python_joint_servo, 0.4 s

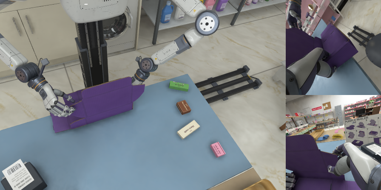R joints -44 48 -5 122 7 -3 81, 346 -221 1012, 30 72 -62, 95 -25 16, 33, tips 15 23 124, 21 71 126, 4 71 125, -12 72 122, -27 74 109. L joints 66 32 -138 107 -20 -21 60, 305 65 860, 21 -2 -98, 7 100 -1, 4, tips 15 -40 122, 20 -59 125, 4 -59 124, -12 -60 121, -28 -59 109. Torso joints 917. Base. Camera 917 -237 1856, -49 31 -81, 42 90 9
right.servo_j([-0.764, 0.832, -0.089, 2.136, 0.115, -0.044, 1.407])
right.gripper.move(0.033)
right.move_thumb(0.015, 0.023, 0.124)
right.move_index(0.021, 0.071, 0.126)
right.move_middle(0.004, 0.071, 0.125)
right.move_ring(-0.012, 0.072, 0.122)
right.move_little(-0.027, 0.074, 0.109)
left.servo_j([1.150, 0.550, -2.403, 1.863, -0.350, -0.359, 1.042])
left.gripper.move(0.004)
left.move_thumb(0.015, -0.040, 0.122)
left.move_index(0.020, -0.059, 0.125)
left.move_middle(0.004, -0.059, 0.124)
left.move_ring(-0.012, -0.060, 0.121)
left.move_little(-0.028, -0.059, 0.109)
torso.move(0.917)
base.move(0.000, 0.000, 0.000)

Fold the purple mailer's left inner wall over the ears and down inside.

right.servo_j([-0.761, 0.836, -0.090, 2.134, 0.118, -0.044, 1.409])
right.gripper.move(0.034)
right.move_thumb(0.015, 0.022, 0.124)
right.move_index(0.021, 0.071, 0.125)
right.move_middle(0.004, 0.072, 0.125)
left.servo_j([0.749, 0.715, -2.100, 1.792, -0.928, -0.463, 1.001])
left.gripper.move(0.000)
left.move_thumb(0.016, -0.049, 0.120)
left.move_index(0.020, -0.052, 0.122)
left.move_middle(0.004, -0.054, 0.122)
left.move_ring(-0.012, -0.059, 0.121)
left.move_little(-0.028, -0.058, 0.108)
